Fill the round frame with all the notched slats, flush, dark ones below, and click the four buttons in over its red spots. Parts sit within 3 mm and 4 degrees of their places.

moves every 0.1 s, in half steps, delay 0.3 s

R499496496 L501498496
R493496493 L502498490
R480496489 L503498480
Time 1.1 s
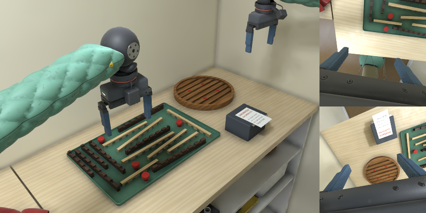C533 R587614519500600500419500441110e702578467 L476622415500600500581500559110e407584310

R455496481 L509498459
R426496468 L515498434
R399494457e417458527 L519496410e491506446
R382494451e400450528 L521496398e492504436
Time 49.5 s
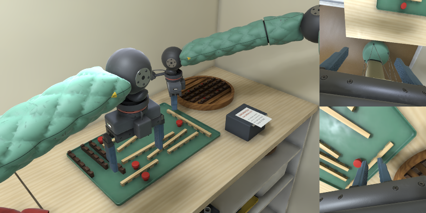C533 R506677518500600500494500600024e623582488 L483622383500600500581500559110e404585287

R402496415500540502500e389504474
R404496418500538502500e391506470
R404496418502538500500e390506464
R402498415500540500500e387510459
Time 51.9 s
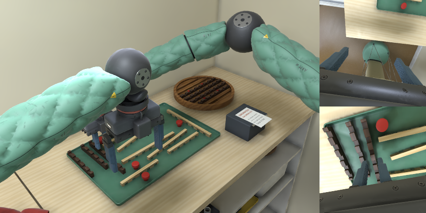C533 R442680465500600500574500568024e561579465 L483622383500600500581500559110e404585288

R518522487
R518530487
R514532490
R507526495
R502518498
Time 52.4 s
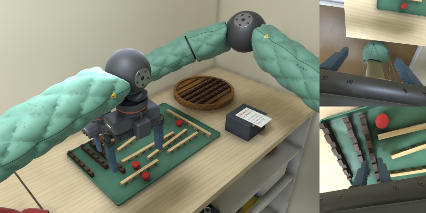C533 R443683463500600500574500568024e562579466 L483622383500600500581500559110e404585288

R502512498
hold
hold
R504496499500500500477
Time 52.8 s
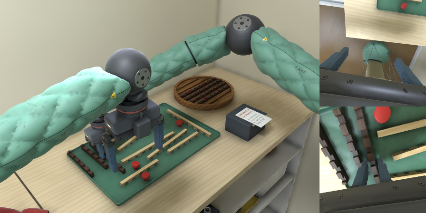C533 R445689462500600500574500568024e562582466 L483622383500600500581500559110e404585288

hold
R502496500
R502496500
hold
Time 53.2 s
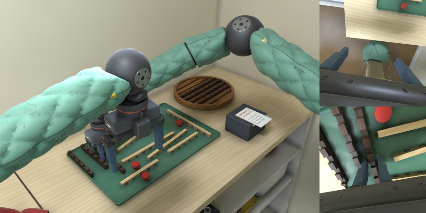C533 R445690462500600500574500568020e562582466 L483622383500600500581500559110e404585288

hold
R502482498
R504466501
R511438510500496500500e505482497
R522424526500490500500
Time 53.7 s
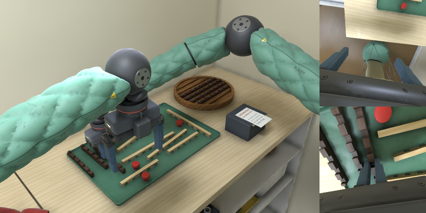C533 R445690462500600500574500568012e562582466 L483622383500600500581500559110e404585288

R545432560500478500500
R569462588500466500500
R583482611500460500500
R585492611500458500500
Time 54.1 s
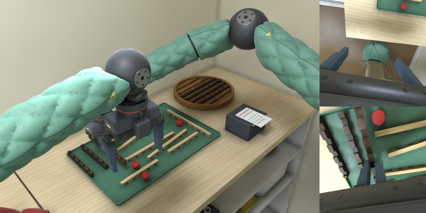C533 R446679464500600500572500570012e565576467 L483622383500600500581500559110e404585288

R585496611500458500500e565530539
R584496607500460500500e561530534
R582496606500460500500e558534532
R584496609500458500500e556536529
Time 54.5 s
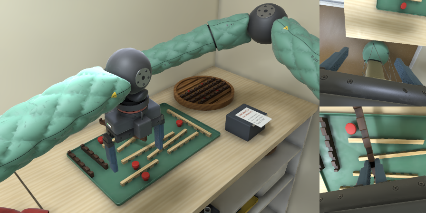C533 R461675484500600500551500586012e582577476 L483622383500600500581500559110e404585288

R584498609500458500500
R584498609500460500500
R584498609502460500500
R582496608502460500500
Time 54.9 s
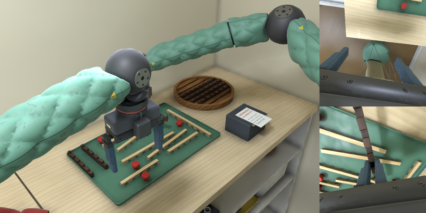C533 R480674509500600500520500598012e601582484 L483622383500600500581500559110e404585287

R584496609500458500500e530536515
R584496609500458498500
R584496609502460500500
R582498606502460500500
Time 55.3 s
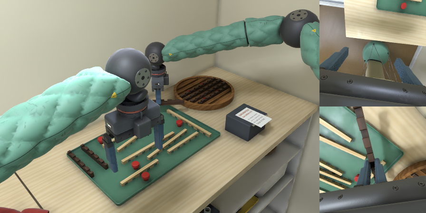C533 R495675529500600500495500600012e611586487 L483622383500600500581500559110e404585287

R584498609500460500500
R583498611500458500500e493540507
R580498606502460500500
R578500604502460500500
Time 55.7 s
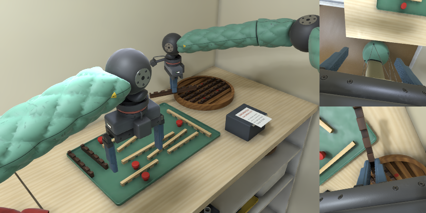C533 R511674551500600500467500594012e620592489 L483622383500600500581500559110e404585287

R566508584502466498500
R554520567500474498500
R528524537502484500500
R511524510
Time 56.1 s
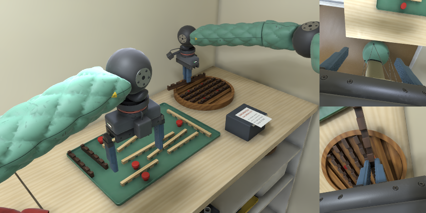C533 R529675576500600500439500579012e622599491 L483622383500600500581500559110e404585287

R501512496
hold
hold
hold
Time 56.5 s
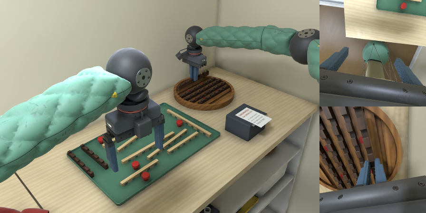C533 R535680584500600500431500573012e622603491 L483622383500600500581500559110e404585287

hold
hold
hold
R499496496
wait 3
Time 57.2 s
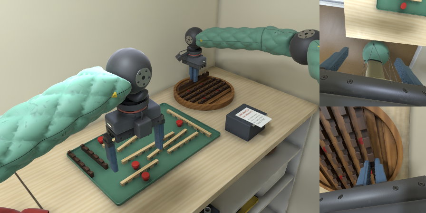C533 R534681583500600500431500573012e622603491 L483622383500600500581500559110e404585287

R503498496
R504500499
R504504499
R502506498
R503508496
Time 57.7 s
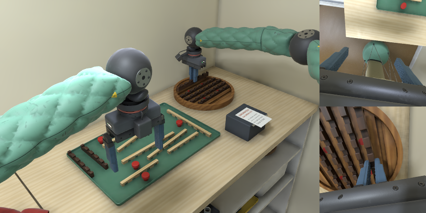C533 R534681583500600500431500573012e621603491 L483622383500600500581500559110e404585287

R503506496
R502506498
R500506498
R500506498
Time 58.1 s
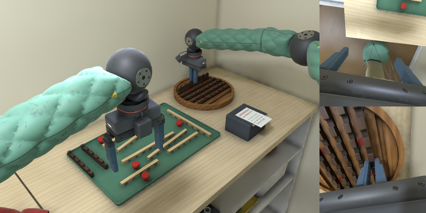C533 R534683583500600500431500573012e622604492 L483622383500600500581500559110e404585287

R500506498
R503506496
R503506496
R502504498
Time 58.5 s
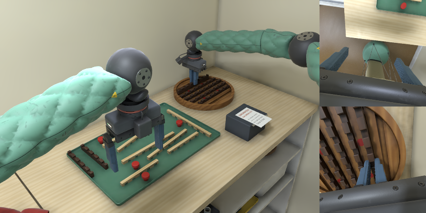C533 R534685583500600500431500573012e621606492 L483622383500600500581500559110e404585287

R502504498
R501502496
R501500496
hold
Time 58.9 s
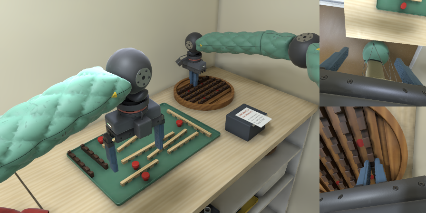C533 R534687583500600500431500573012e621607492 L483622383500600500581500559110e404585287

hold
R502496498500500500510
R502496498500500500508
hold
hold
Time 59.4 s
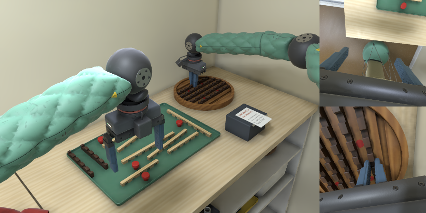C533 R534688583500600500431500573012e621607492 L483622383500600500581500559110e404585287

R501490496
R503476496
R492460487500504500500
R475446466500512500500e472476496
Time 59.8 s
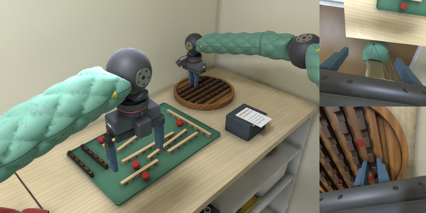C533 R534688583500600500431500573020e621607492 L483622383500600500581500559110e404585287

R451452437500522500504
R431466414500532500500
R417486398500536500500
R410494392500538500500
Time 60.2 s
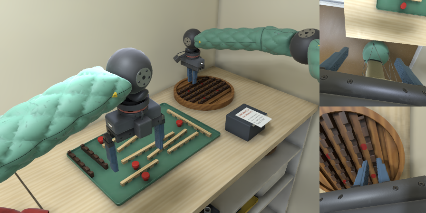C533 R531680579500600500435500576020e622603491 L483622383500600500581500559110e404585287

R414498393498538500500e445486491
R412498391498540500500
R414494391500540500500
R414498391500540500500
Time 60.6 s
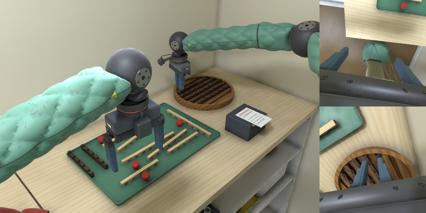C533 R514678559500600501457500590024e620596490 L483622383500600500581500559110e404585287

R414496393500538502500
R414496393500538502500e420492483
R416496395500538500500
R416496395500540500500
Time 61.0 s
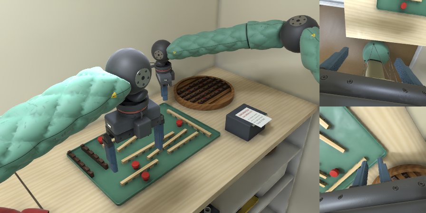C533 R494678534501600500487500599024e608590487 L483622383500600500581500559110e404585287

R418498396500540502500
R414496393500540502500e410496469
R418496396500538500500
R414496393500538500500
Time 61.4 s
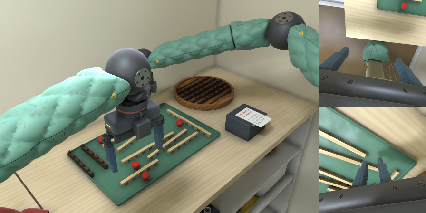C533 R478678516501600500512499599024e598586484 L483622383500600500581500559110e404585287

R414498393500538502500
R416498395500538502500e404504454
R418498396500538502500
R416496395500538500500
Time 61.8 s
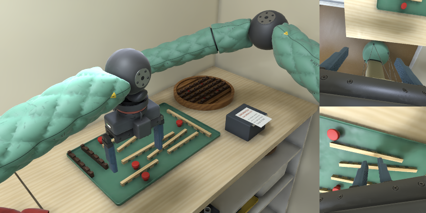C533 R460678494501600500538499593024e582583477 L483622383500600500581500559110e404585287

R423498402500536500500
R436500419500530500500
R455504440500522502500
R475510466500514502500
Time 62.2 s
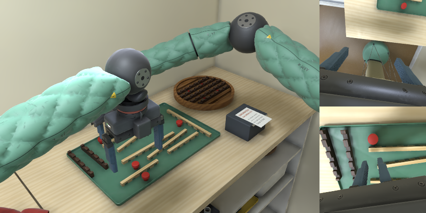C533 R440678470501600500564499577024e561581465 L483622383500600500581500559110e404585288

R492510487
hold
hold
hold
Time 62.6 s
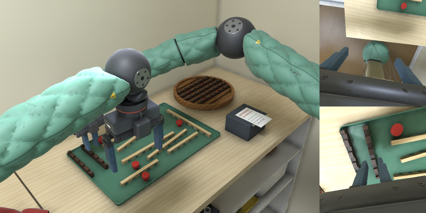C533 R433680462500600500572500569024e554582461 L483622383500600500581500559110e404585288

hold
hold
R504496501
R506496503
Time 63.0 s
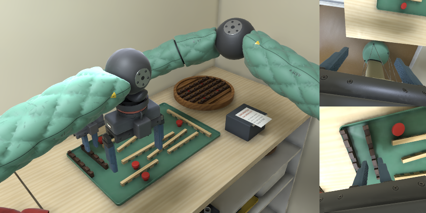C533 R433680462500600500572500569024e554582461 L483622383500600500581500559110e404585288

hold
hold
hold
R504510499
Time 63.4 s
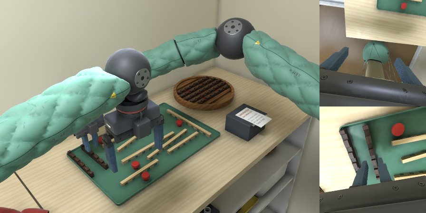C533 R434680462500600500572500569024e554582461 L483622383500600500581500559110e404585288

R504524499
R504536499
R504536501
R504528499
R502518498e481526493
